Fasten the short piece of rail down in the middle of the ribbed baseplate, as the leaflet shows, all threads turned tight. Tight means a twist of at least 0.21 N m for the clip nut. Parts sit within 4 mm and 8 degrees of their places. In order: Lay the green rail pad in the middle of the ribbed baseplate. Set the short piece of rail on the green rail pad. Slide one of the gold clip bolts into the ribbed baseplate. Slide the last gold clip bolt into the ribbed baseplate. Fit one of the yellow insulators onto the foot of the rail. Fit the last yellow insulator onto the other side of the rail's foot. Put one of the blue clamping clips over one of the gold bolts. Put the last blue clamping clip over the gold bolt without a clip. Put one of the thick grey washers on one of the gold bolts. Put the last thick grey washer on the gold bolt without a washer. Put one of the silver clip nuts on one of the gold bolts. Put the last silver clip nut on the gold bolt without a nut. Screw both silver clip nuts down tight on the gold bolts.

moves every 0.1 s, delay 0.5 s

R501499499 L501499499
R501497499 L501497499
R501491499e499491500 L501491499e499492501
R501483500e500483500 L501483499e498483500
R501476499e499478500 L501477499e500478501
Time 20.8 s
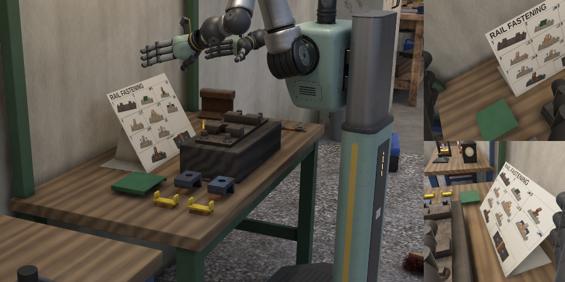C518 R512607862434518427425490566126t500425645i523574647m500574647r477574647e620635905 L465590734436549559576531557126t500576645i523426647m500426647r477426647e533505738

R501472499e497476501 L501473499e503478503
R501476499e498478501 L501476499e501479502
R501479500e499479500 L501479499e498480501
R501479500e500479500 L501480500e498480501
R501478499e499479500 L501479500e499479501
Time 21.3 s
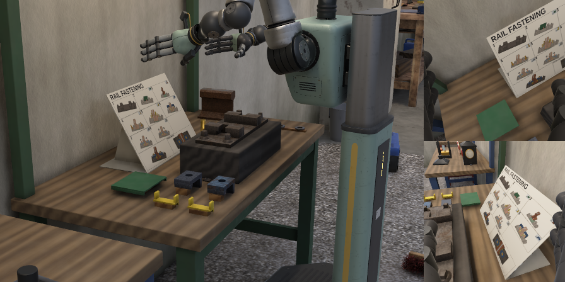C518 R512600862434518427425491566126t500425645i523574647m500574647r477574647e620629905 L465583734436549559576531557126t500576645i523426647m500426647r477426647e534499739

R501481499e500480499 L501481499e497480499
R501487499e502483499 L501486499e494483497
L501494499
hold
hold
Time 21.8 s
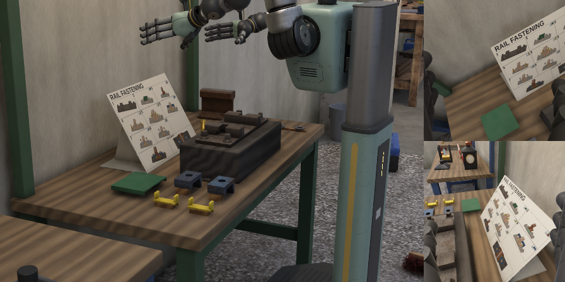C518 R512588862434519427425491566126t500425645i523574647m500574647r477574647e620617906 L465571734436549559576531557126t500576645i523426647m500426647r477426647e535487739

hold
R501498499
hold
Lt500505497i500495497m500495497r500495497
Lt500515491i500485492m500485492r500485492
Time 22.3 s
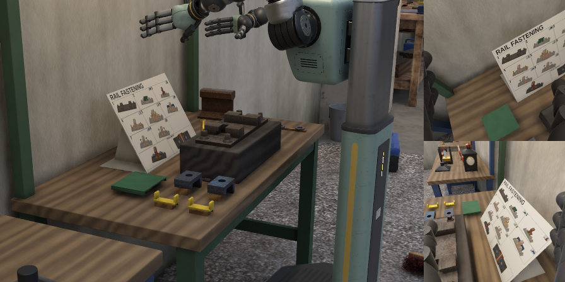C518 R512585862434518427425491566126t500425645i523574647m500574647r477574647e620613905 L465568734436549559576531557126t500576645i523426647m500426647r477426647e533483738

Lt500522484i500478487m500478487r500478487
Lt500523482i500477485m500477485r500477485
Li500484488m500484488r500484488
hold
hold
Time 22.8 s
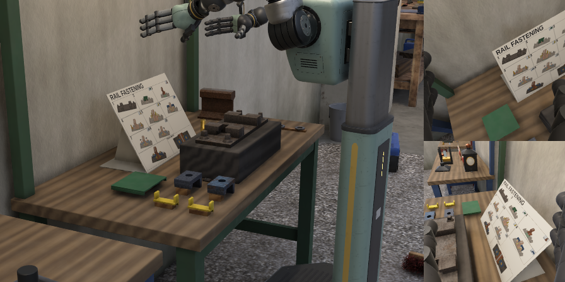C518 R512584862434518427425491566126t500425645i523574647m500574647r477574647e620613905 L465568734436549559576531557126t500583641i523418642m500418642r477418642e533483738

hold
hold
L499500497500499500500
L495501491499498500500
L490504483497496501500
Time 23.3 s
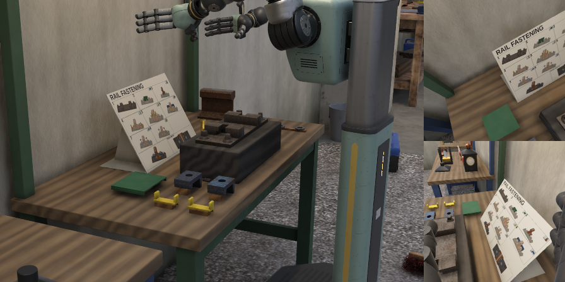C518 R512584862434518427425491566126t500425645i523574647m500574647r477574647e620613905 L465568734436549559576531557126t500602625i523399630m500399630r477399630e533483738

L485506476496493501500e483506501
L480508468495491501500e477509502
L476509460493490501500e474511500
L472510451491488502500e470514499
L471510444489487503500e467517499
L471509437487486504500e465521498
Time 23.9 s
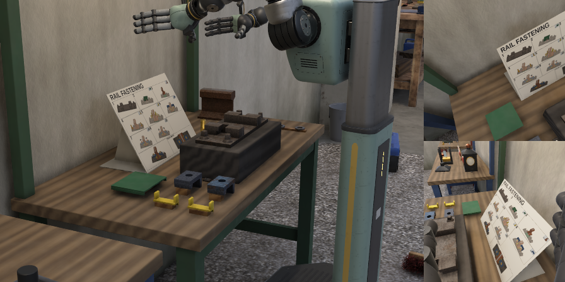C518 R512584862434518427425491566126t500425645i523574647m500574647r477574647e620613905 L460569727432551553572534561126t500602625i523399630m500399630r477399630e529484738

L470507430484485505500e462525498
L471505427483486506500e461529497
L472501423481487507500e460534494
L473496422479488508500e461538493
L475491424477491508500e463541492
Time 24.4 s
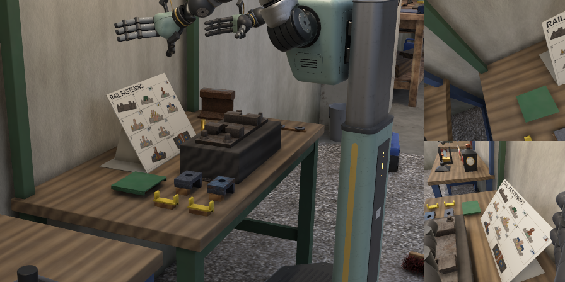C518 R512584862434518427425491566126t500425645i523574647m500574647r477574647e620613905 L446574703422555530558546567126t500602625i523399630m500399630r477399630e513492736

L476487428476493509500e465545489
L477483436475496509500e469547487
L477480445475500509500e473549485
L477479454475504509500e477550482
L478480465476507507500e482548481
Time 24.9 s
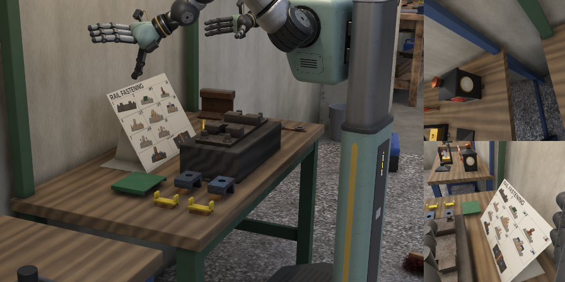C518 R512584862434519427425491566126t500425645i523574647m500574647r477574647e620613905 L429575658413548490535576555126t500602625i523399630m500399630r477399630e492511731

L478482474477510506500e486548479
L479487484479513505500e491547477
L481493493482516503500e497543475
L483499500484517501500e500538476
L488505506487517500500e502533478
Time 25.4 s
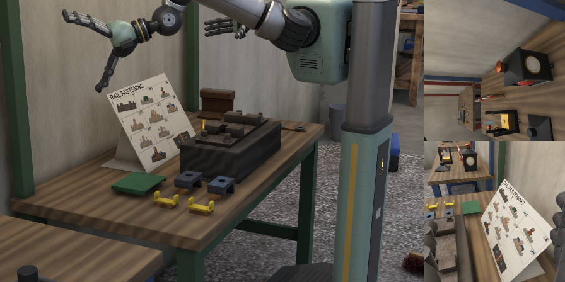C518 R512584862434519427425491566126t500425645i523574647m500574647r477574647e620613905 L416566632407528476524595519126t500602625i523399630m500399630r477399630e479536720

L492510509490518498500e505530476
L495513510492518496500e508525476
L499516511494517495500e509520477
L503517511497516495500e509517479
L505516510498514494500
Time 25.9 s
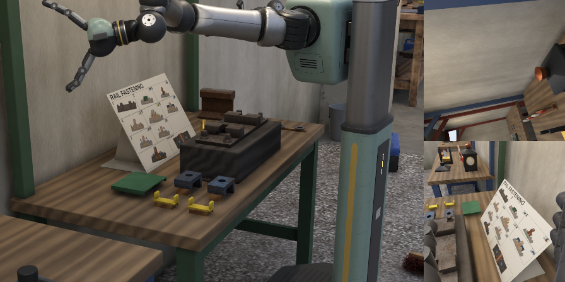C518 R512584862434519427425491566126t500425645i523574647m500574647r477574647e620613905 L404562627402519495519596480126t500602625i523399630m500399630r477399630e477559706

L507516509499512494500
L508514507500510495500
L508511505500508495500
L507509504500506496500
L506505503500504497500
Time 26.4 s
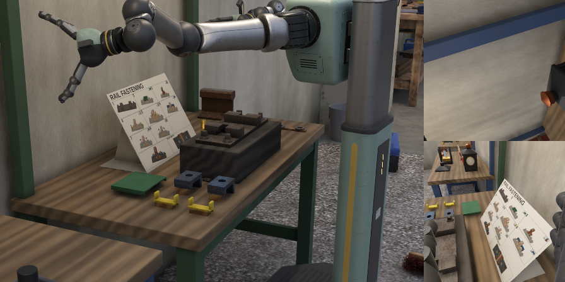C518 R512584862434519427425491566126t500425645i523574647m500574647r477574647e620613905 L403572633407528523518591463126t500602625i523399630m500399630r477399630e482570694

L504502502
L503499501500501500500
hold
hold
hold
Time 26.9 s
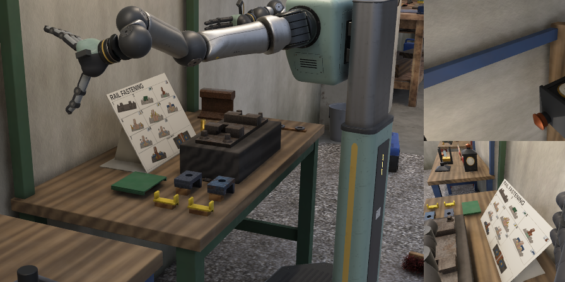C518 R512584862434519427425491566126t500425645i523574647m500574647r477574647e620613905 L406579636415537537521589460126t500602625i523399630m500399630r477399630e486573689

hold
hold
L503498501
L503497501
hold
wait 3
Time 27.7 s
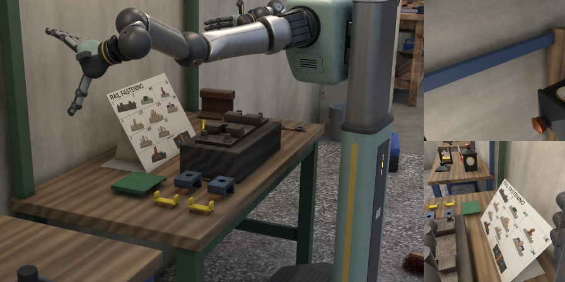C518 R512584862434519427425491566126t500425645i523574647m500574647r477574647e620613905 L407579636415537538521589460126t500602625i523399630m500399630r477399630e486574688

L502498500499500500500
L502497499496501499500
L503496498493502499500
L503494497490502499500
L502492495486503498500
L502490494483503497500
L502488494481504497500
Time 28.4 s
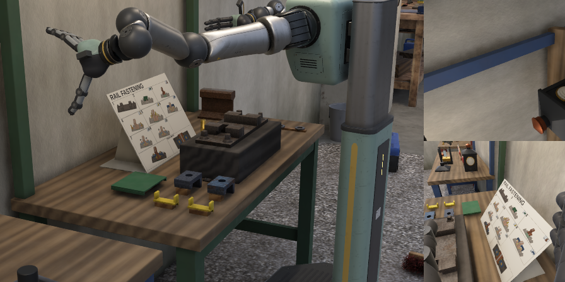C518 R512584862434519427425491566126t500425645i523574647m500574647r477574647e620613905 L407579636416538538521588458126t500602625i523399630m500399630r477399630e486573688

L502487494478505496500
L501484493475506495500
L501482492473507495500
L500480492470509494500
L498478495468510493500
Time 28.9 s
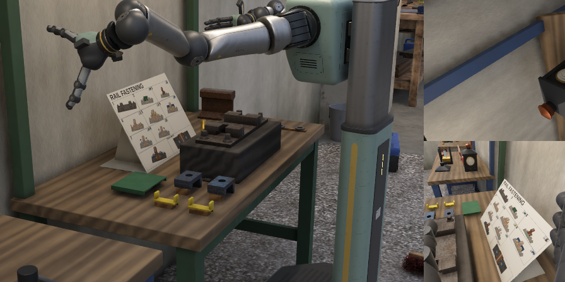C518 R512584862434519427425491566126t500425645i523574647m500574647r477574647e620613905 L407576634419550531522574437126t500602625i523399630m500399630r477399630e486572687

L496476497467510492500
L495474498465511491500
L493472501463513490500
L490472505463514489500
L487474509462515487500
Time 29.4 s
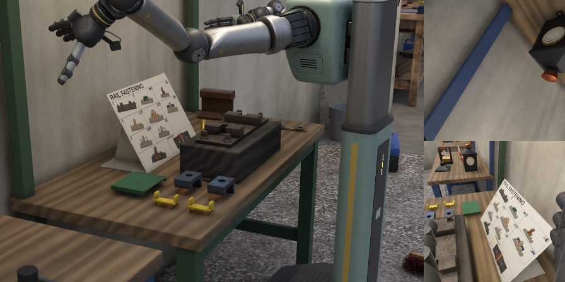C518 R512584862434519427425491566126t500425645i523574647m500574647r477574647e620613905 L406567629431572507515524404126t500602625i523399630m500399630r477399630e487570687

L486476513462516486500
L483479518462517484500
L480484523461518482500
L479490526462519480500
L479497529464519478500
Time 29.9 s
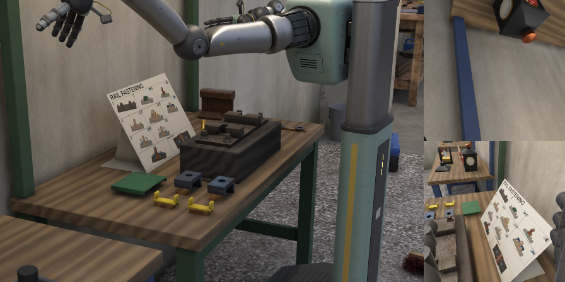C518 R512584862434519427425491566126t500425645i523574647m500574647r477574647e620613905 L402554629443578473491462408126t500602625i523399630m500399630r477399630e487568686

L479505531464519477500e501501496
L480514531465520475500e503500496
L483522529468519473500
L485530528469518472500
L488537525471517472500e500502498
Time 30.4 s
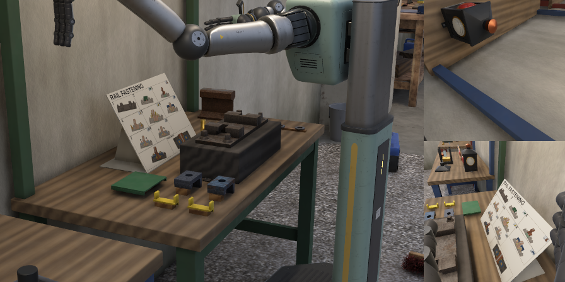C518 R512584862434519427425491566126t500425645i523574647m500574647r477574647e620613905 L391546639453563438446424464126t500602625i523399630m500399630r477399630e487568686

L493544521472517470500e501501497
L499547515474515469500e502503498
L503551510476514469500e501503497
L508554505477512468500e500503498
L513553500479510469500e501503499
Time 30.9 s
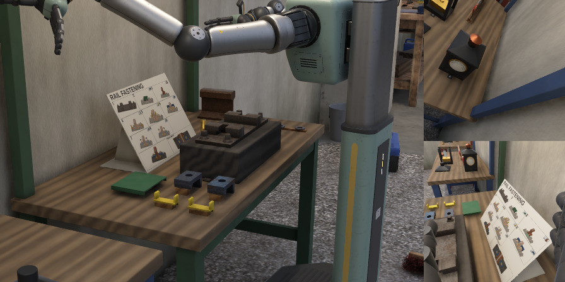C518 R512584862434519427425491566126t500425645i523574647m500574647r477574647e620613905 L380558655454539421413461531126t500602625i523399630m500399630r477399630e488569684

L517552495481509470500e501503497
L522549490483507470500e501504499
L525546487485506471500e502504499
L526540486486505474500e502502499
L528535484487503475500
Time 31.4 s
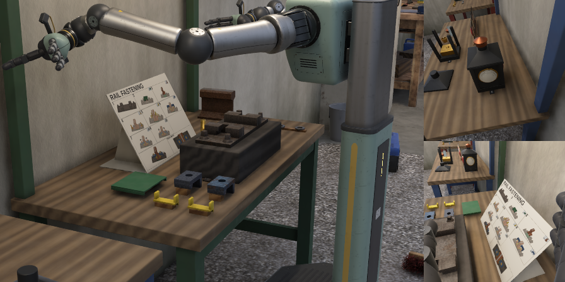C518 R512584862434519427425491566126t500425645i523574647m500574647r477574647e620613905 L380586661452528417424534556126t500602625i523399630m500399630r477399630e490571682

L527529484489502478500
L525524485491501481500
L523520485492501483500e500500500
L520515487493500486500
L518511489494500488500
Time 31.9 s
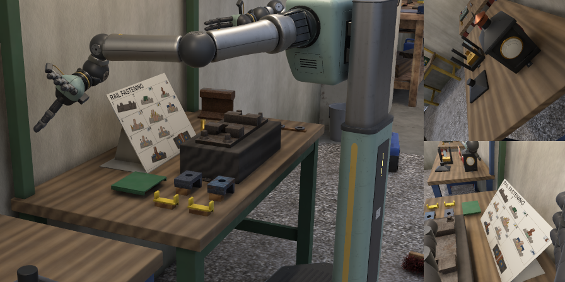C518 R512584862434519427425491566126t500425645i523574647m500574647r477574647e620613905 L394613653456526414468585542126t500602625i523399630m500399630r477399630e492572680

L514508493496500491500
L509504495498500495500
L505501498499500498500
hold
hold
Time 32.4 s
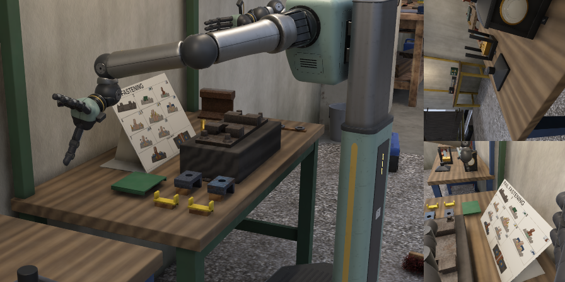C518 R512584862434519427425491566126t500425645i523574647m500574647r477574647e620613905 L404624646462525411494595530126t500602625i523399630m500399630r477399630e493573678

hold
hold
L501502503502500500500
L499507510505501499500e496499504
L498513518509502499500e495497505
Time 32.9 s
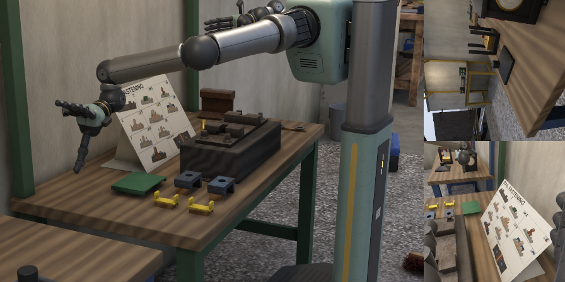C518 R512584862434519427425491566126t500425645i523574647m500574647r477574647e620613905 L407626644464525410501596526126t500602625i523399630m500399630r477399630e493574678

L497518526513503498500e495495505
L498522534517504497500e496494505
L499526541520505496500e496492506
L502528549522505495500e495492505
L506527554523505493500e495491507
L511526559525505491500e495488506
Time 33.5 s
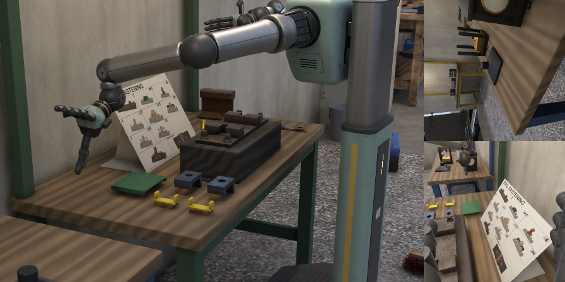C518 R512584862434519427425491566126t500425645i523574647m500574647r477574647e620613905 L406632651462537415504592539126t500602625i523399630m500399630r477399630e492572679

L516523562525505489500e495489505
Re499500500 L522520562525505487500e496488505
L528516559523505486500e497487505
L531510556522504486500e498486504
L534506550520503485500e498487504
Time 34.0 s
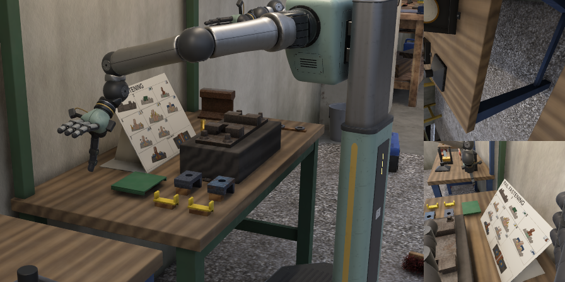C518 R512584862434519427425491566126t500425645i523574647m500574647r477574647e620613905 L407648679461571441518568571126t500602625i523399630m500399630r477399630e490567681

L534502543517503486500e498489504
L533499537514502487500e499489503
L529497530512502488500e499490503
L523496521509501490500e498493504
L517496514506501493500e499496502
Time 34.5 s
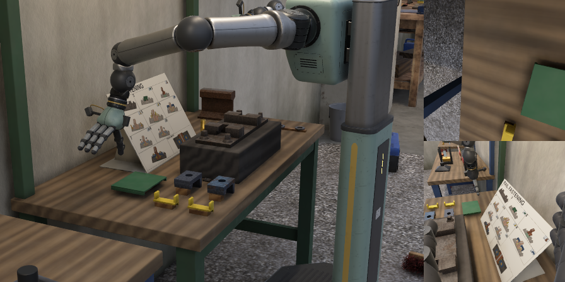C518 R512584862434519427425491566126t500425645i523574647m500574647r477574647e620613905 L422657711480596479537527589126t500602625i523399630m500399630r477399630e489560683

L511498507503501496500e499497502
L505499502
hold
hold
hold
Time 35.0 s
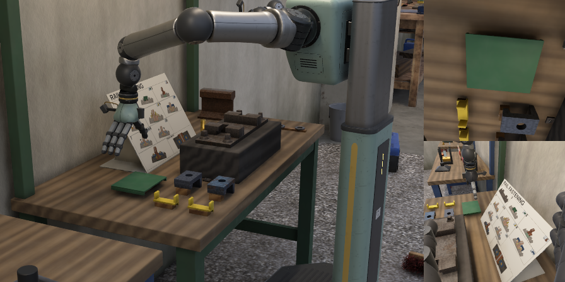C518 R512584862434519427425491566126t500425645i523574647m500574647r477574647e620613905 L437656727499600499543501590126t500602625i523399630m500399630r477399630e489556683

hold
hold
L500499500
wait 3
R509505503505498501500t500503500i500497500m500497500r500497500 L501509500t500497504i500504503m500504503r500504503
R516511506510495501500t500507500i500493500m500493500r500493500 L501520500t500493507i500508505m500508505r500508505e496513503
R519514508512494502500t500510500i500490500m500490500r500490500 L501526501500499500500t500490509i500511507m500511507r500511507e495518504
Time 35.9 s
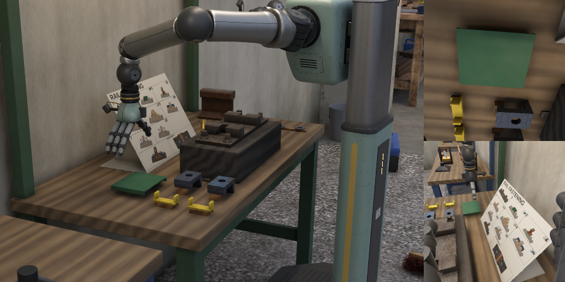C518 R512584862434519427425491566126t500425645i523574647m500574647r477574647e620613905 L437656727500600500543500590126t500602625i523399630m500399630r477399630e489556683

R520515508513493502500t500511500i500490500m500490500r500490500e520476513 L500528500t500493506i500505503m500505503r500505503e494515507
R523517508515492502500t500509499i500490499m500490499r500490499e526469515 L500529501t500493505i500504502m500504502r500504502
R525517509516493502500t500507500i500490500m500490500r500490500e524468513 L501527501t500497503i500498499m500498499r500498499
R525518510516493501500t500506500i500489500m500489500r500489500e520471510 L501524500t500493505i500502501m500502501r500502501
R525518510516492501500t500506500i500489500m500489500r500489500 L501522500t500498501i500502501m500502501r500502501
R524518509516492502500t500507500i500496500m500496500r500496500e516475506 L500519500i500503502m500503502r500503502
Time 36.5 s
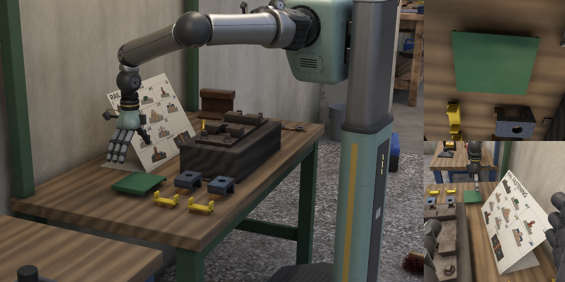C518 R518590865439528426421480558115t500433646i523565647m500565647r477565647e627606909 L437666727500600500542500591126t500596631i523407635m500407635r477407635e487562685

R525519508517492502500t500508499i500496500m500496500r500496500e519475504 L501518500t500496503i500503502m500503502r500503502
R526518509516492502500t500508499i500496500m500496500r500496500e515478503 L501513500t500492505i500505504m500505504r500505504
R525518509516492502500t500499500i500499500m500499500r500499500e515480501 L501508500t500489508i500508506m500508506r500508506
R525519509516492502500t500502500i500496500m500496500r500496500e515478501 Lt500494504i500511507m500511507r500511507
R525519508516492502500t500501500i500498500m500498500r500498500e516481499 L501500500t500495503i500506504m500506504r500506504
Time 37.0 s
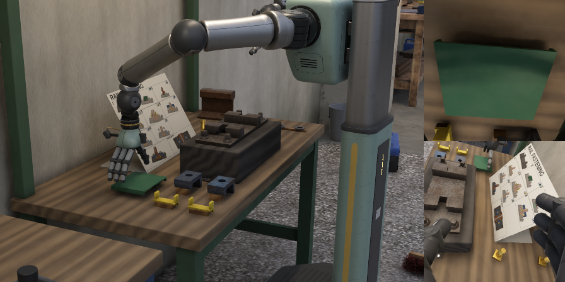C518 R532601871449550430415462535088t500444646i523549647m500549647r477549647e640591914 L437681728500600500542500591126t500590636i523410636m500410636r477410636e485566690

R525518508516492502500t500505500 Lt500495503i500507504m500507504r500507504
R525518508516492501500i500499500m500499500r500499500 Lt500495502i500501500m500501500r500501500
R523517508515493501500t500509500i500496500m500496500r500496500 Lt500490504i500503501m500503501r500503501
R520515506514494501500t500502500i500500499m500500499r500500499 Lt500485506i500505502m500505502r500505502
R516512505511495501500t500503500i500499500m500499500r500499500 Li500506503m500506503r500506503
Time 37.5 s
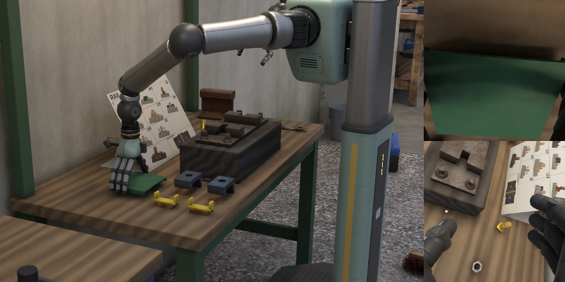C518 R545612876456568441413451509079t500448645i523545647m500545647r477545647e650578914 L437685728500600500542500591126t500582641i523419643m500419643r477419643e484568691

R511508503507496501500t500499500i500502500m500502500r500502500 L501498499t500488505i500507503m500507503r500507503
R506504502 L501492499
R503501500501500500500 L501484500
L502472501500502500500
L504462502500505500500
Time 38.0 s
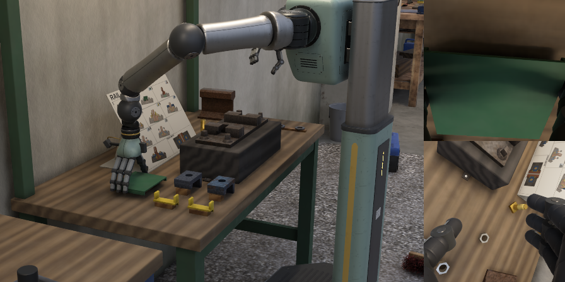C518 R556620880461580455414450486071t500454645i523543646m500543646r477543646e659571912 L437685728500600500542500591126t500579643i523419643m500419643r477419643e484568691

L507454506500509500500
L512451509500513500500
L518453514500516500500
L523458518500517499500
L529467523500517499500e502488499
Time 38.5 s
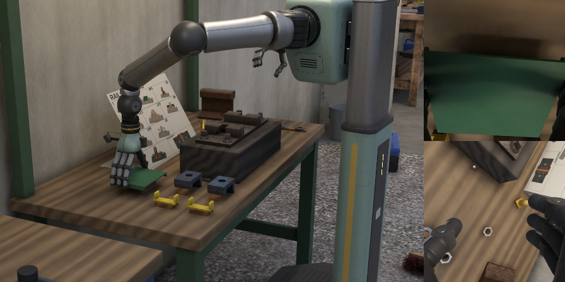C518 R558622881461582458415450482073t500454645i523545647m500545647r477545647e660569911 L437674728500600500545500589126t500580643i523420643m500420643r477420643e486564687

L533475526500517499500
L535483527499518500500
L536489528500518500500
L536492528500518499500
L535494527500517499500
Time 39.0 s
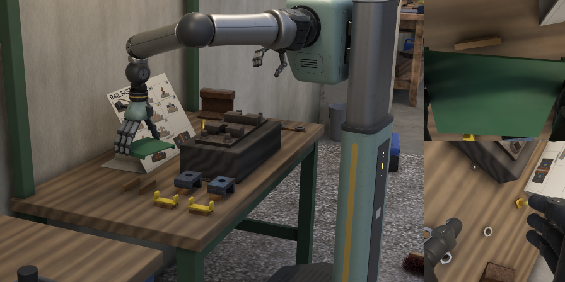C518 R558622881461582458415450482073t500454645i523545647m500545647r477545647e660569911 L448651737500600500569500572126t500580643i523420643m500420643r477420643e490558681

L535495527500518499500e490490517
L535495528500518499500e489488520
L534495528500518500500e488489523
L535495527500518500500e488490526
L536494528501518499500e488489529
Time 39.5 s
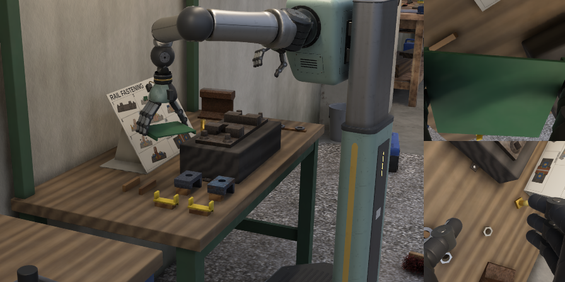C518 R558622881461582458415450482073t500454645i523545647m500545647r477545647e660569911 L465646751499600500588501548126t500580643i523420643m500420643r477420643e488554685

L535495528501517499500e490481535
L536495528500517500500e490479541
L537494529500518500500e491484544
L538494530500518499500e492488546
L540495531500518499500e494489551
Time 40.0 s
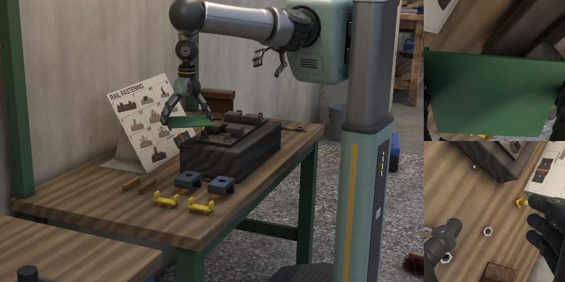C518 R558622881461582458415450482073t500454645i523545647m500545647r477545647e660569911 L484643766499600499599501516126t500580643i523420643m500420643r477420643e482548699

R501499499 L541496531500517500500e497489555
L539498531501515500500e501493555
L537503529501514499500e504499554
L532509524500511499500e504503548
L520514515500507500500
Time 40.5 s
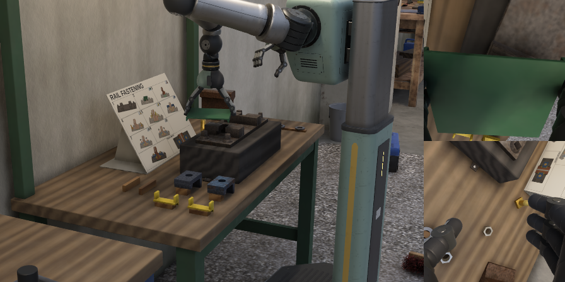C518 R558622881461582458415450482073t500454645i523545647m500545647r477545647e660569911 L507641784500600499598500479126t500580643i523420643m500420643r477420643e477539724

L509516506
L502511500
hold
hold
hold
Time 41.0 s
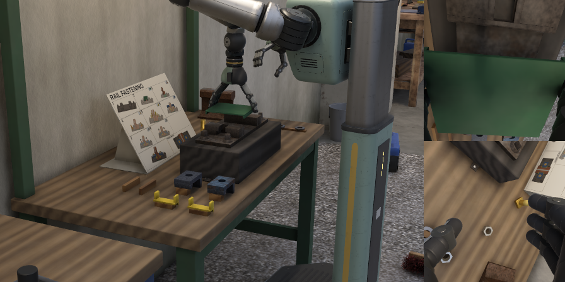C518 R558622881461582458415450482073t500454645i523545647m500545647r477545647e660569911 L524644798500600499590500457126t500580643i523420643m500420643r477420643e479539751

hold
hold
L499500498
hold
hold
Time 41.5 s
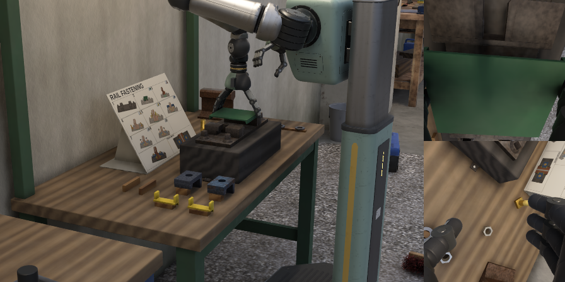C518 R558622881461582458415450482073t500454645i523545647m500545647r477545647e660569911 L524647799500600500590500457126t500580643i523420643m500420643r477420643e479541753

R501499498
R501499498
hold
L500500499
L499502501498499501500
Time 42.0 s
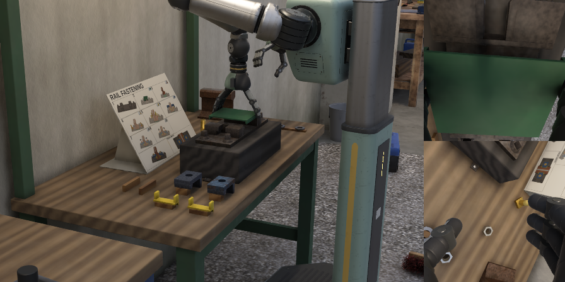C518 R558622881461582458415450482073t500454645i523545647m500545647r477545647e660569911 L524647799500600500590500457126t500580643i523420643m500420643r477420643e479541753

L499504502
L499506501
L500507498
L500507498
L501508499
L501512499
L500514499
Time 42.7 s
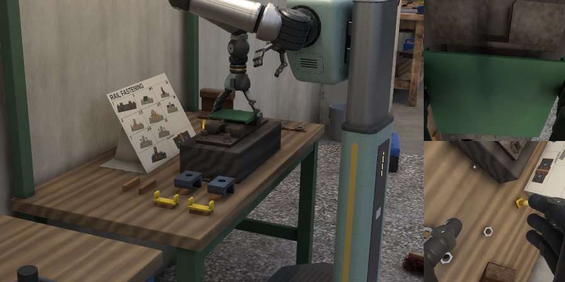C518 R558622881461582458415450482073t500454645i523545647m500545647r477545647e660569911 L524649800499600498591500458126t500580643i523420643m500420643r477420643e479542755

L500514498
L501513498
L501510498
L500506499
hold
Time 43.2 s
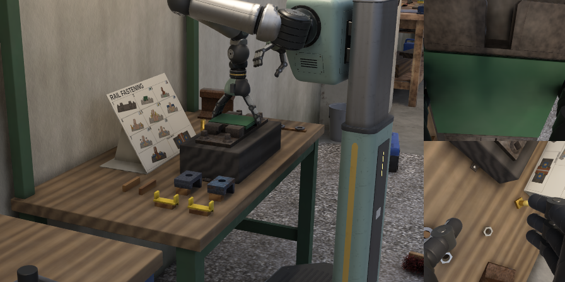C518 R558622881461582458415450482073t500454645i523545647m500545647r477545647e660569911 L524654799499600498591500458126t500580643i523420643m500420643r477420643e478547757

hold
hold
Lt500491504i500505502m500505502r500504502
L501500499500501500500t500497502i500502501m500502501r500501501
Lt500501500i500499500m500499500r500499500
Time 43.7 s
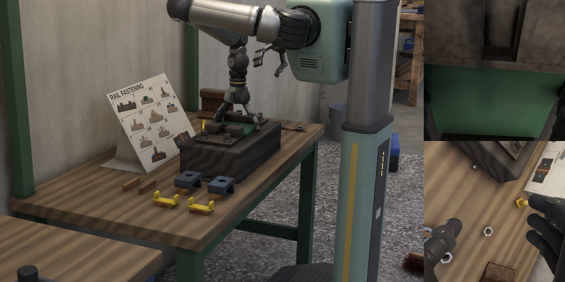C518 R558622881461582458415450482073t500454645i523545647m500545647r477545647e660569911 L524660799499600498591500458126t500580642i523420643m500420643r477420643e478551758

hold
Lt500500499i500499499m500499499r500499499
Lt500500499i500499499m500499499
L500500499t500503498i500497498m500497498r500497498
Lt500508494i500494495m500494495r500494495
Li500495496m500495496
L500498499t500506496r500496497
L500488499t500503498
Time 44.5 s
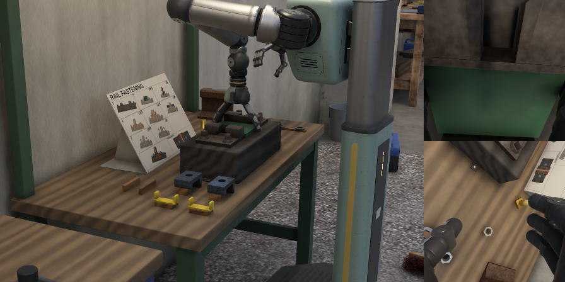C518 R558622881461582458415450482073t500454645i523545647m500545647r477545647e660569911 L524660799499600498590500457126t500582642i523418642m500418642r477418642e478551758

L500477502500499500500
L499469510502499501500
L497465519504500502500
L494465526506500502500e507474498
L493469532509500503500i500501501m500501501r500502502
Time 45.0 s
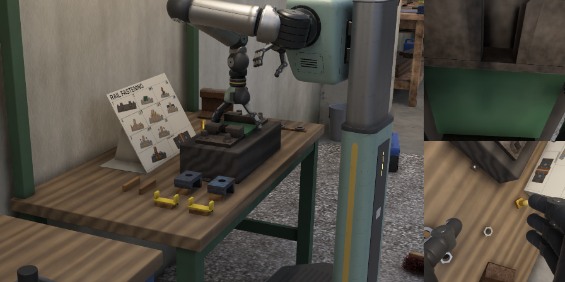C518 R558622881461582458415450482073t500454645i523545647m500545647r477545647e660569911 L524658800499600498590500457126t500589636i523413638m500413638r477412638e478550758

L493472535510500504500t500496503i500504503m500504503r500506504
L492474536511500505500t500493505i500508505m500508505r500509506
L492476536511500504500t500490507i500510507m500510507r500511507
L493478533510500503500t500489507i500511506m500511506r500512505
L494481528507500503500t500488505i500511504m500511504r500512503
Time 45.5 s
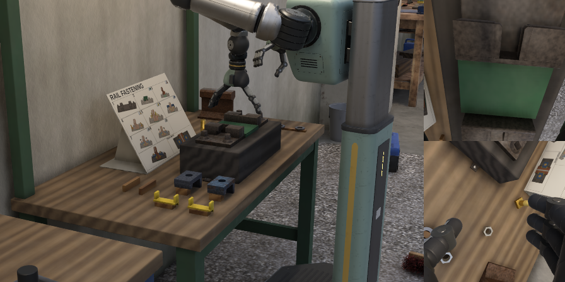C518 R558622881461582458415450482073t500454645i523545647m500545647r477545647e660569911 L522642810496600505591506458126t500589636i523412638m500412638r477412638e481537757

L496486520505500502500t500488503i500511502m500511502r500512501
L499492510i500510501m500510501r500510500
Lt500496500i500510500m500510500r500509500
L500500498i500510500m500510500r500510500
Lt500497500i500510500m500511500r500511500
